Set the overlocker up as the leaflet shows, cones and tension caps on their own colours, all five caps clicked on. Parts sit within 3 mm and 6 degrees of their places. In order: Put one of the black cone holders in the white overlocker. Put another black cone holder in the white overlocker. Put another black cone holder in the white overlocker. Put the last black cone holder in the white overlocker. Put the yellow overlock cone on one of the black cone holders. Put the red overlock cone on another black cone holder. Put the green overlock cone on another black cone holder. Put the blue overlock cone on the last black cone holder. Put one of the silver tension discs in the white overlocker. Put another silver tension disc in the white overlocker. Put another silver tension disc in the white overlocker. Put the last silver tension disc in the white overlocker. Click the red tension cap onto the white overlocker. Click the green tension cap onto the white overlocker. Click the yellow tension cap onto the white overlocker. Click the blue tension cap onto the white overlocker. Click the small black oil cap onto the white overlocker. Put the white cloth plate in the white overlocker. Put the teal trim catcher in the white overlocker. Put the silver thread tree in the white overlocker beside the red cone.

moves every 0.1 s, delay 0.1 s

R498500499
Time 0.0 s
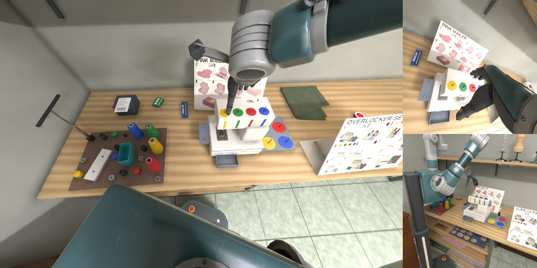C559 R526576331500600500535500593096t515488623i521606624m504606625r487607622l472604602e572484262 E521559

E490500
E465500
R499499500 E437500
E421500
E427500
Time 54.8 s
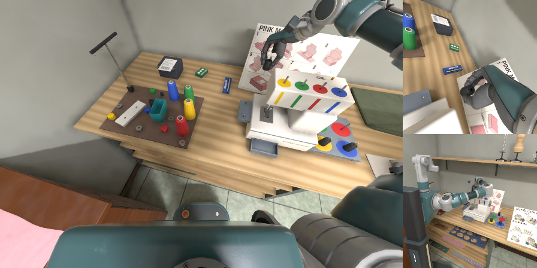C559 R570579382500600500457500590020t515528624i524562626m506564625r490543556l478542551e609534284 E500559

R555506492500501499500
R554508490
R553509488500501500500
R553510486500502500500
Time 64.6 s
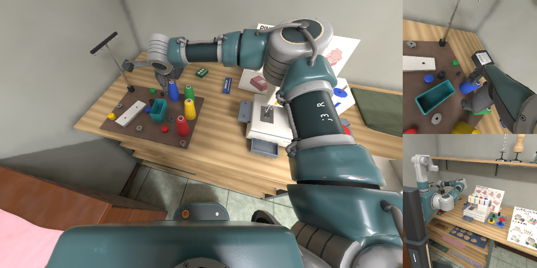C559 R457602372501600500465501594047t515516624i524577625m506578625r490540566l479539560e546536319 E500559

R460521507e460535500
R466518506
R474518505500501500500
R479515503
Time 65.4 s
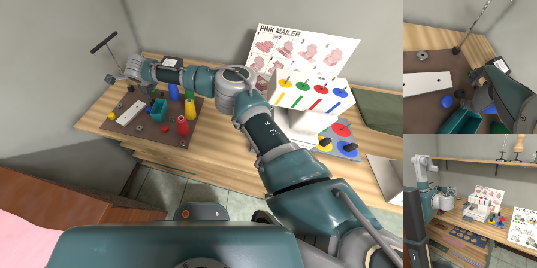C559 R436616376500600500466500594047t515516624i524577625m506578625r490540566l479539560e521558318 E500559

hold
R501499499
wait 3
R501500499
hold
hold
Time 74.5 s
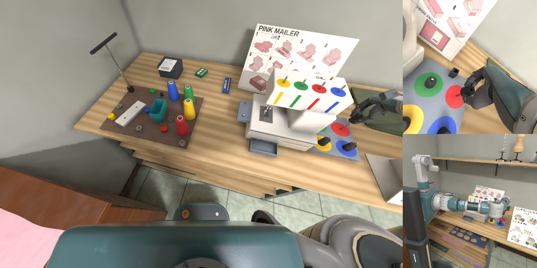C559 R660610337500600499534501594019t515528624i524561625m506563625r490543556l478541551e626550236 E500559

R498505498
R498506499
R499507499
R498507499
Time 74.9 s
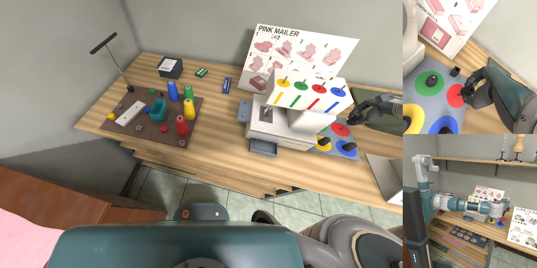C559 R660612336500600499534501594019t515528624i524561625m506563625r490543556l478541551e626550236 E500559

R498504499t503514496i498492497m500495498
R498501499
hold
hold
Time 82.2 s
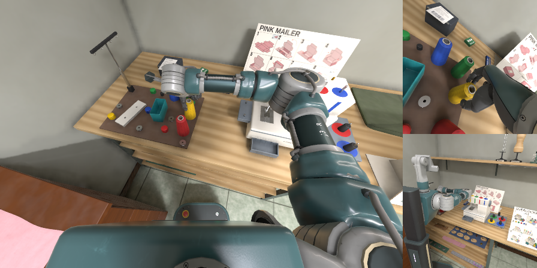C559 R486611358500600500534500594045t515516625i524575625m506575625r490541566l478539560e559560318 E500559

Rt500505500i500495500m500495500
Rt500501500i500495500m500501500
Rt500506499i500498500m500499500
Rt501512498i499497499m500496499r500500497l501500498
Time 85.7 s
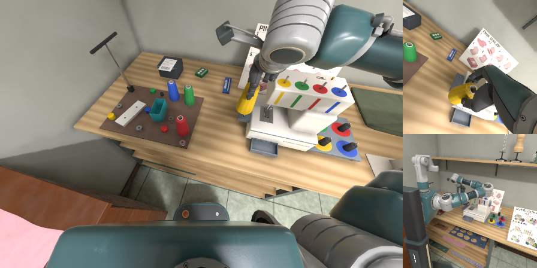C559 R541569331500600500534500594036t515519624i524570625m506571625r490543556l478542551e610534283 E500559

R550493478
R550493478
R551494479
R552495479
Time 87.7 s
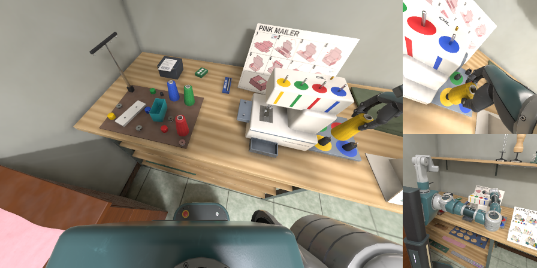C559 R630589318500600499535501594036t515519624i524570625m506571625r490543556l478542551e622558214 E500559

R498510500
hold
hold
hold
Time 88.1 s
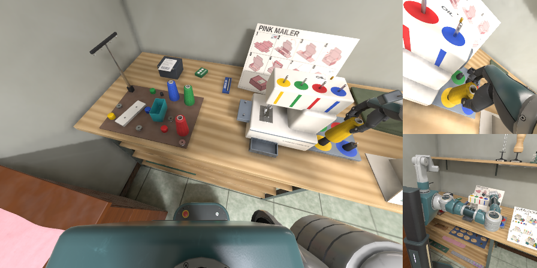C559 R630594318500600500535500594036t515519624i524570625m506571625r490543556l478542551e622558213 E500559

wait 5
R499499500
hold
R499499501
R499499500
hold
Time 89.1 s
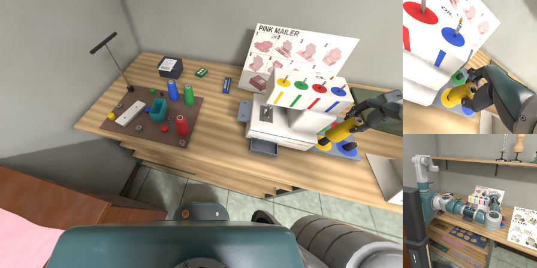C559 R630594319500600500535500594036t515519624i524570625m506571625r490543556l478542551e622558214 E500559

hold
R500501500
R501503501
R501506501
R499508501
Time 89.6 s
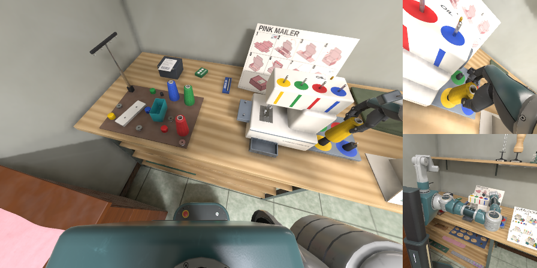C559 R630595319500600500535500594036t515519624i524570625m506571625r490543556l478542551e622557214 E500559

R498512500
R498515499
R499518499
R499518499
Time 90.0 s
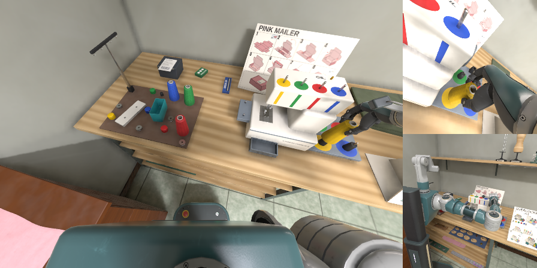C559 R630599319500600500535500594036t515519624i524570625m506571625r490543556l478542551e622557213 E500559

R499517499
R499514499e500502501
R499510500e500502501
R499506500e500501502
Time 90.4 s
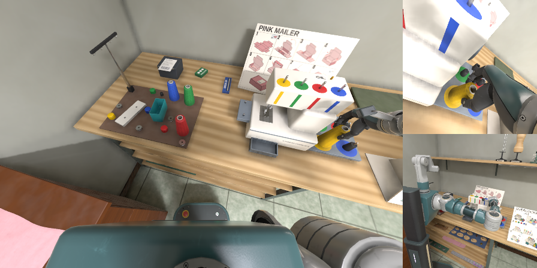C559 R630607319500600500535500594036t515519624i524570625m506571625r490543556l478542551e622557213 E500559

R499502500e500500501
hold
hold
hold
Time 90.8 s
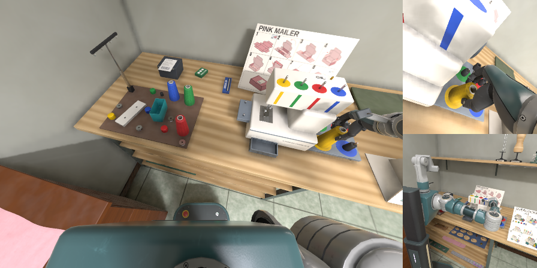C559 R631609319500600500535500594036t515519624i524570625m506571625r490543556l478542551e622557213 E500559

R499502499t501512498i499494499m500494498
R499503500t500504500i500498500m500498500
R499502500t500499500i500501500m500501500
R499500499t500499500i500501500m500502500
R499499499t500499500i500502500m500502500
R499496499t500498500i500503500m500502500
R498487499t500495500i500507500m500506500r500499501l500499501
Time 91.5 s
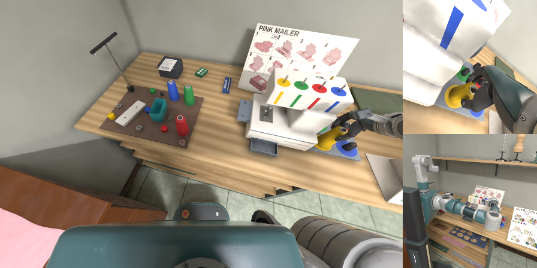C559 R631609319500600500535500594040t515517625i524571626m506573625r490543556l478542551e622557213 E500559

R498476499t500490500i500512500m500511500r500499502l500499504
R497463496t500492500i500511500m500510500r500498506l500499503
R496453492t500496500r500499504l501499505e499504499
R494447488r500497504l501499504e499505499
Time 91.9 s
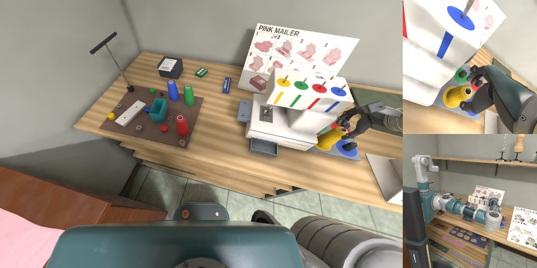C559 R630603319500600500535500594056t515511625i524581626m506581625r490542557l478541553e622557213 E500559

R491445486m500501500r500498503l501499504e500502501
R485447486r500499503e501500504
R477450489e503497509
R466457494r500501502l500500501e505496514
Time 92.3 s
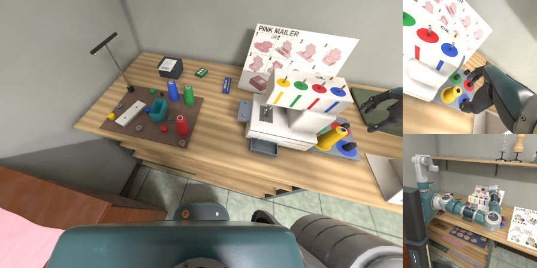C559 R628581314500600500535500594062t515508625i524585626m506585625r490539563l479539558e622559213 E500559

R456468498
R449479504
R445489509500499500500r500500501
R443497511
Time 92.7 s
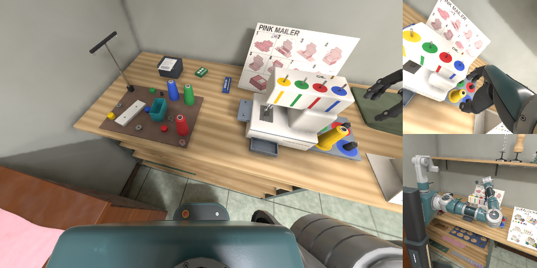C559 R613564312500600500535500594062t515508625i524585626m506585625r490540565l479539559e624555221 E500559

R443501512500499500500
R444504512
R444505513
R444506512500499501500e496484545
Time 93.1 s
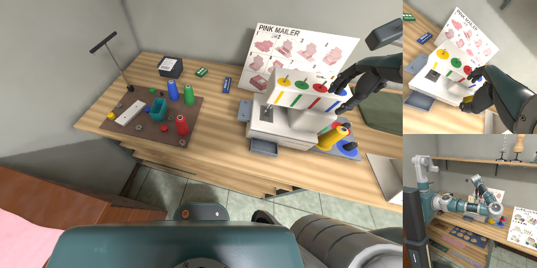C559 R587563317501600500534500594062t515508625i524585626m506585625r490540566l479539560e626550235 E500559

R444507512e494481546
R444507511
R444507510
R443508510
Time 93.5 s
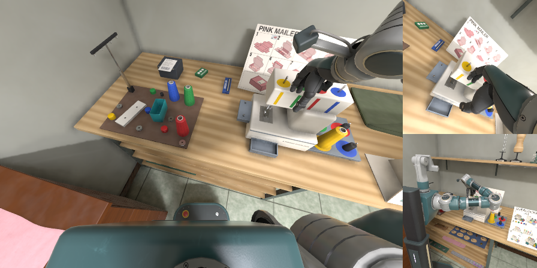C559 R564567322500600500533500594062t515508625i524585626m506585625r490540566l479539560e623543257 E500559

R444508511
R444509511e468485555
R444509510e463485552
R444510510e459486548
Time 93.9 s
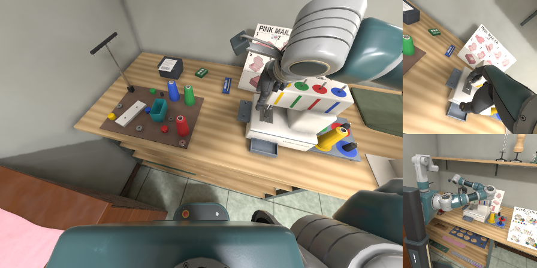C559 R544570326500600500533500594062t515508625i524585626m506585625r490540566l479539560e611536282 E500559

R445512510e456484542
R446515510e454487538
R447518509e454494535
R447522507500499501500e451497531
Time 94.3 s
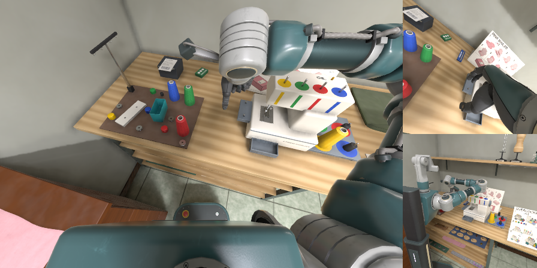C559 R521575331501600500533500594062t515508625i524585626m506585625r490540566l479539560e592529300 E500559

R449524505e451493525
R451524503500500500500
R454523501
R459522500
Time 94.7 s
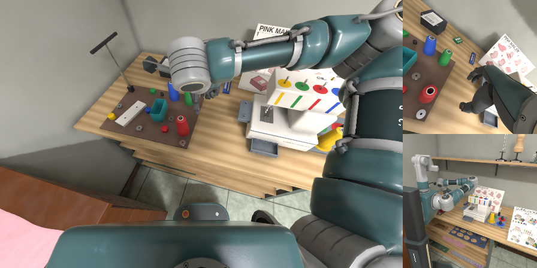C559 R498586334501600500533500594062t515508625i524585626m506585625r490540566l479539560e571527312 E500559

R466520500
R472517500
R478516499e478509506
R486514499e485505503
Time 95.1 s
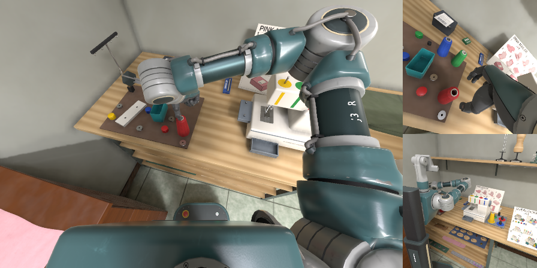C559 R483595334501600499533500594062t515508625i524585626m506585625r490540566l479539560e556533318 E500559

R493512499
R498507499
hold
hold
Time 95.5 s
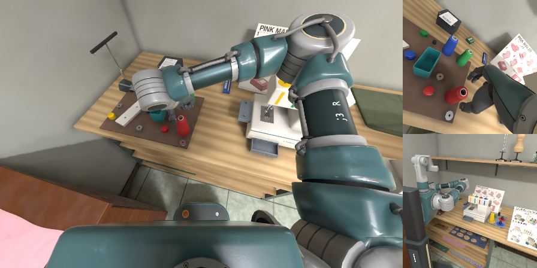C559 R479599334501600499533500594062t515508625i524585626m506585625r490540566l479539560e552534319 E500559

R499499499500501500500
hold
hold
hold
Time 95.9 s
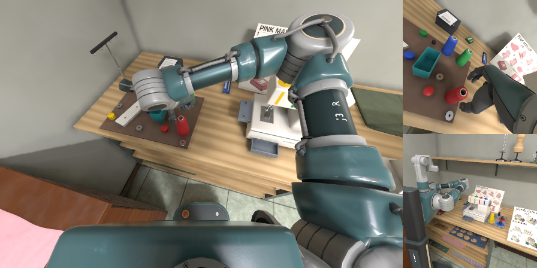C559 R479599334500600499534500594062t515508625i524585626m506585625r490540566l479539560e551534319 E500559

hold
hold
R500500498
hold
R499500499
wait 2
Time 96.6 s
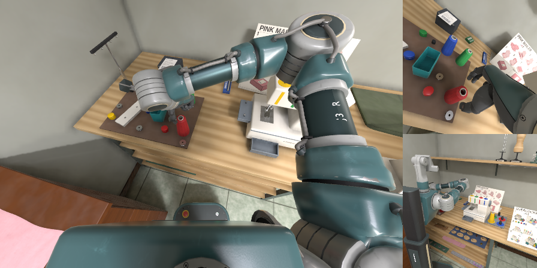C559 R480599334501600499534500594062t515508625i524585626m506585625r490540566l479539560e551534319 E500559

R500508500t500504500i499495500m500495500
R500516501501500500500
R500520501t500504500m500495500
R499520500t500504500i500495500m500495500
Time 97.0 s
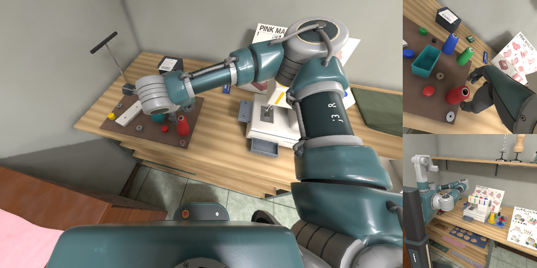C559 R480604335501600500534500594055t515512625i523581626m506581625r490540566l479539560e551536319 E500559

R499518499t500504500i500495500m500495500
R499516499t500504500i500495500m500495500
R499511499t500504500i500495500m500495500
R499507499t500504500i500494500m500495500
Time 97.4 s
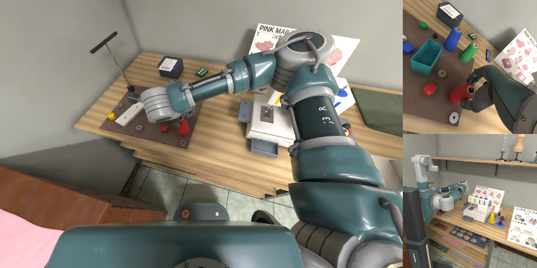C559 R480611335501600500534500594044t515516625i523575626m506575625r490540566l479539560e551541320 E500559

Rt500505500i500494500m500495500
R500501499t500500499i500494500m500498500
Rt500504499i500498499
Rt501510499i500497499m500497499r500501498l500500498
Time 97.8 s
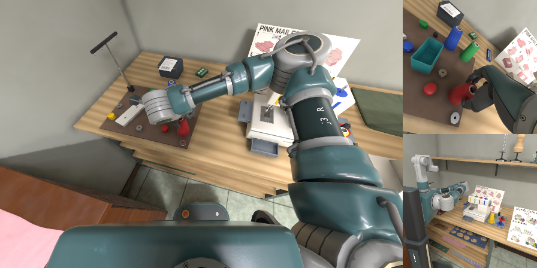C559 R480612335500600500534500594040t515516624i524570626m506571626r490540566l479539560e550542320 E500559

Rt501517498i499495499m500494498r500500497l501500497
Ri499494499
Rt501516497i499491498m500492497r500500497l501501497
Rr500500497
Rl500500498
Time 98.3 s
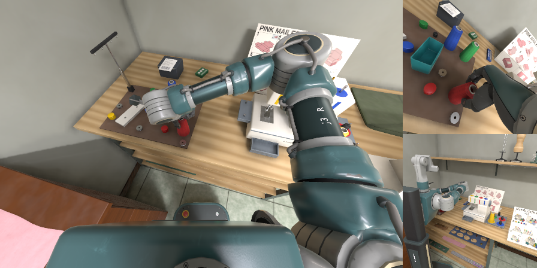C559 R480612335500600500534500594037t515519625i524571626m506571625r491540563l479539556e550542320 E500559

Rr500500497l500500498
R499498499
R500489499r500501497l500501498
R502476499e507485498
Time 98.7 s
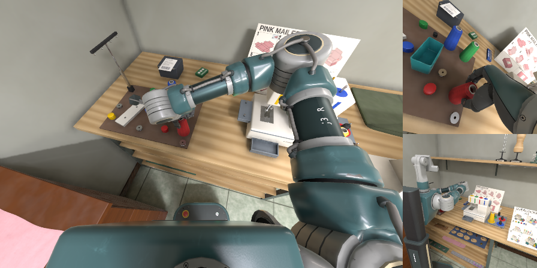C559 R480612335501600500534500594037t515519625i524570625m506570625r491540559l479540553e551542320 E500559

R508463498e513475495
R516455497t502516497r499501499l500501499
R524452496
R531453496
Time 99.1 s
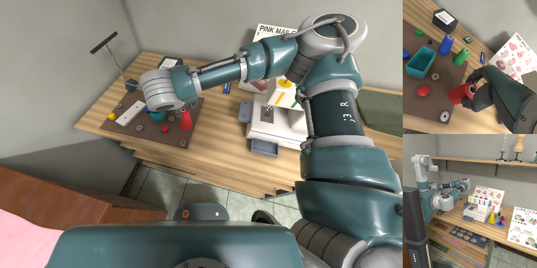C559 R485596334500600500534500594037t515519625i524570625m506570625r490541557l479541552e556534318 E500559

R537458496r500501499l500500499
R541463496e546482478
R546470495e549487474
R549475495e552493470
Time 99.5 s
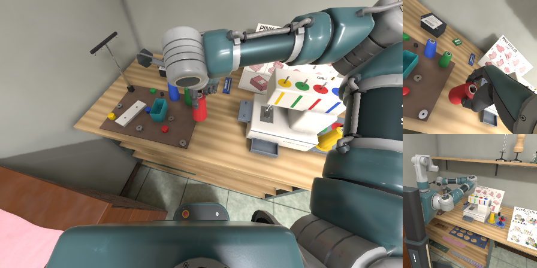C559 R499581333500600500534500594037t515519625i524571625m506570625r490542556l478542551e573525311 E500559

R552481494e553501467
R553485493500499500500e553506462
R553489491e551510458
R553491490500500499500e548514455
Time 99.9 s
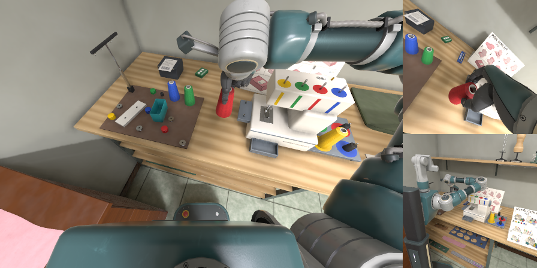C559 R523572331499600500533500594037t515519625i524570625m506570625r490542556l478541551e594525297 E500559

R553492488e544517451
R554493487e541519446
R554494486e537521442
R553494485
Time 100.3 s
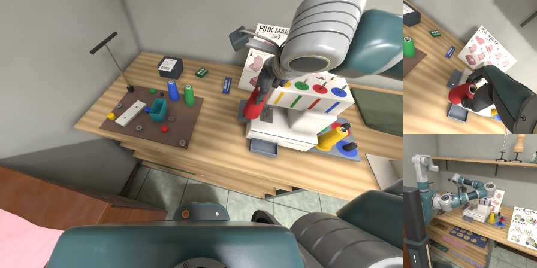C559 R543569327500600500533500594037t515519625i524570625m506570625r490542556l478541551e613531277 E500559

R552495484
R553495484
R553495483
R553495483
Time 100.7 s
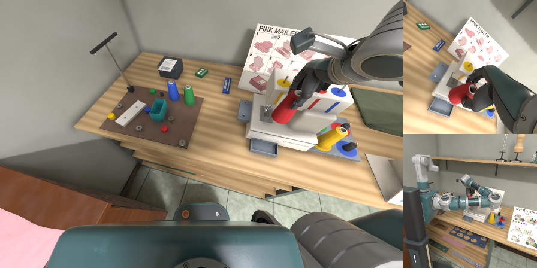C559 R569567321500600500533500594037t515519625i524570625m506570625r490542556l478541551e624542253 E500559

R553496484
R553497484
R553497484e496525459
R553498486e495524465
